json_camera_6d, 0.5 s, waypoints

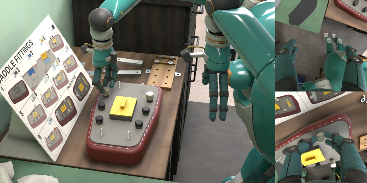R -104 -18 1475, 1 82 58, 47 -51 72, 20, tips 0 -20 144, 12 17 146, -12 18 146. L 178 11 1102, -1 83 56, -6 -56 83, 126, tips 0 75 145, 12 -74 147, -12 -74 147. Base. Camera 912, 1 -83 -56
{"right": {"position": [-0.104, -0.018, 1.475], "rotation": [-0.881, -0.263, 0.393, 0.473, -0.512, 0.717], "gripper": 0.020, "thumb": [0.000, -0.020, 0.144], "index": [0.012, 0.017, 0.146], "middle": [-0.012, 0.018, 0.146]}, "left": {"position": [0.178, 0.011, 1.102], "rotation": [-0.998, 0.026, -0.060, -0.064, -0.559, 0.827], "gripper": 0.126, "thumb": [0.000, 0.075, 0.145], "index": [0.012, -0.074, 0.147], "middle": [-0.012, -0.074, 0.147]}, "base": [0.000, 0.000, 0.000]}

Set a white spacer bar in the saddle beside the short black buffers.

{"right": {"position": [-0.074, -0.099, 1.550], "rotation": [-0.959, -0.159, 0.233, 0.282, -0.550, 0.786], "gripper": 0.037, "thumb": [0.000, -0.027, 0.145], "index": [0.012, 0.026, 0.146], "middle": [-0.012, 0.026, 0.146]}, "left": {"position": [0.178, 0.011, 1.102], "rotation": [-0.998, 0.025, -0.061, -0.064, -0.559, 0.827], "gripper": 0.126, "thumb": [0.000, 0.075, 0.145], "index": [0.012, -0.074, 0.147], "middle": [-0.012, -0.074, 0.147]}, "base": [0.000, 0.000, 0.000]}
